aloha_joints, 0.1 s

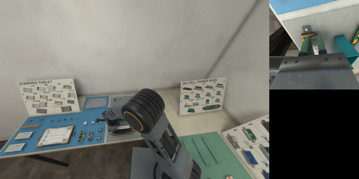R joints -55 32 114 3 33 132, 296 348 865, -1 4 -100, 98 19 0, 21. Torso joints 498. Base. Camera 22 173 1530, 72 6 -69, 8 -100 0
[-0.963, 0.553, 1.985, 0.049, 0.579, 2.297, 0.23, 0.498, 0.000, 0.000, 0.000]

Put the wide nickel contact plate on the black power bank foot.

[-0.978, 0.521, 2.055, 0.029, 0.554, 2.328, 0.21, 0.498, 0.000, 0.000, 0.000]
